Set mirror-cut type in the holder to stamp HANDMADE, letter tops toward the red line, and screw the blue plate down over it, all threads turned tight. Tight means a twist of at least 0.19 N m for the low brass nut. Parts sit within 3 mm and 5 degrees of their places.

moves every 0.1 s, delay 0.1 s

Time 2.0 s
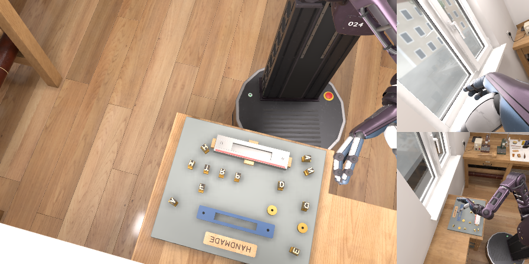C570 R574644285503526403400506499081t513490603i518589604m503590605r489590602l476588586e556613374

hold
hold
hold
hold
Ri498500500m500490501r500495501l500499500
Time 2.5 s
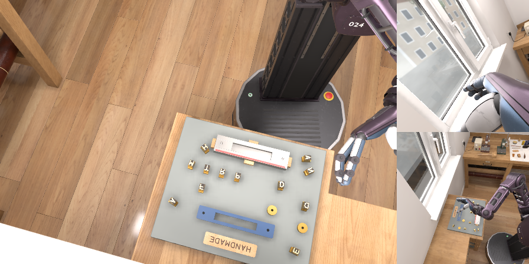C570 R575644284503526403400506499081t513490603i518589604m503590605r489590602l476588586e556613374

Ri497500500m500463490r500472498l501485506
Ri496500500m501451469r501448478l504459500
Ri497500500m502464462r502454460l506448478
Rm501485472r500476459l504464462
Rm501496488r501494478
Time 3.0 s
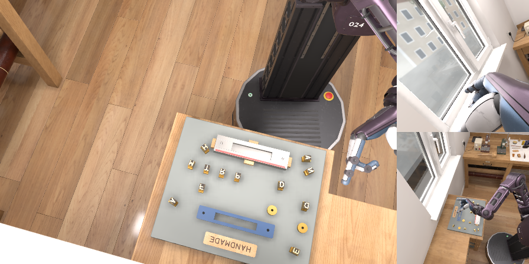C570 R575644284503526403400506499061t513490603i513589604m505538569r491534565l482533567e556613374

Rm500498494l500500485
Rr501500498l501500496
Rm500500497r500501497l501500496
R502502500501499499500r500501497
R504507498502497496500r500500498l500500499
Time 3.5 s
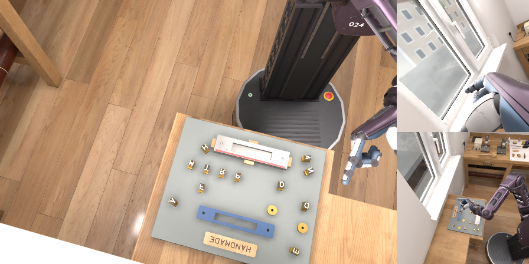C570 R575644284503526404400507499061t513489603i513589604m505536562r492534556l482532551e556613373

R505514497504494492500l500500499
R507520496506492489500e488505497
R510525495508489485500e486506498
R514528496509487482500e482509497
R518530498510485478500e476512495
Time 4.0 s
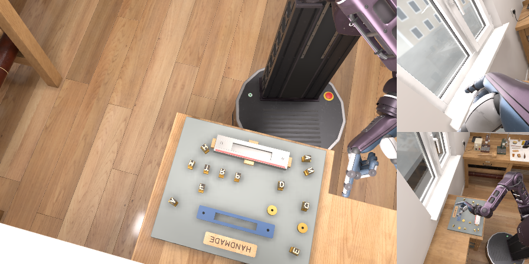C570 R580656282527534410406531484061t513489603i513589604m505537562r492533555l482532550e550616372

R522531500510483474500e472515495
R527529503510481469500e469518496
R531524506510480465500e467522496
R534516510509480461500e466525496
R538508515509480455500e465529496
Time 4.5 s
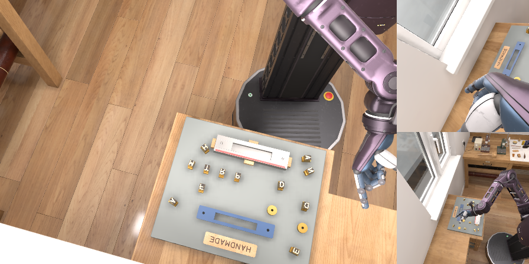C570 R594668284565523428440575470061t513489603i513589604m505537562r492533555l482532550e535625369

R540498518509480450500e465534495
R541487520510481443500e467541491
R540478517513485438500e474547484
R534477510517491440500
R526481502521497445500
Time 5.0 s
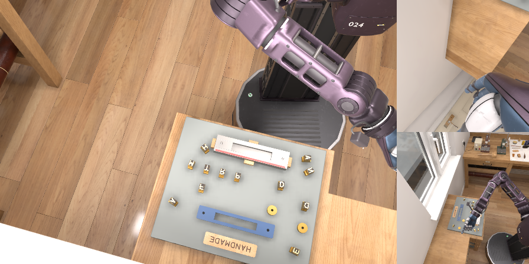C570 R613660292576463446534593484061t513489603i513589604m505537562r492533555l482532550e523643363

R517487494524500450500e495553476
R506492487526504454500e497554479
R493500480529507455500e499556482
R482509474530511458500e499554488
R473521470532514461500e498556493
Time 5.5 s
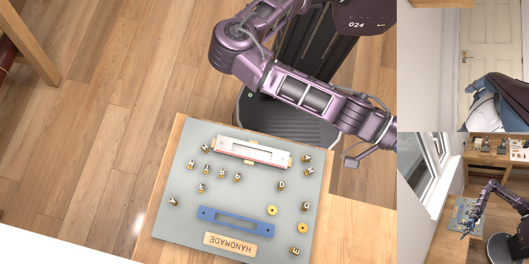C570 R612657284531450419591541510061t513489603i513589604m505537562r492533555l482532550e522667354

R465535469535517465500e497555499
R459548471536519469500e496551504
R456559477537520474500e495548509
R455568485537519478500e494543513
R456575495538518482500e494540516
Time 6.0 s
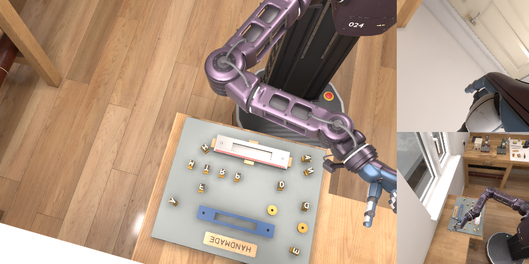C570 R590683270488504401599492488061t513489603i513589604m505537562r492533555l482532550e520691356

R460576505537516486500e493535518
R464575514536514489500e493530519
R469569520534511492500e493525519
R474561525531508494500e494521519
R479553527528506495500e495517517
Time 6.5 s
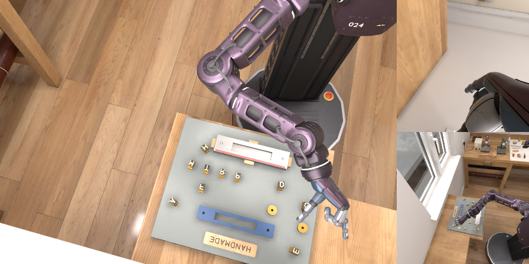C570 R572720277474561425591491460061t513489603i513589604m505537562r492533555l482532550e517706365

R484543527523505496500e495513515
R488534524519503497500e495510513
R492524520515502498500e497507509
R495516514510501499500e498504506
R498508508506501499500e499502503
